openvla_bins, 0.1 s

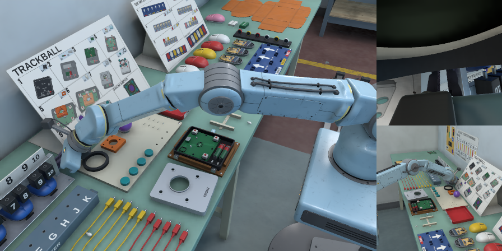R -370 101 894, -74 59 32, 19 64 -75, 12. Camera 680, 0 -76 -65

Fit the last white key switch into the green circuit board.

128 128 128 128 128 128 22
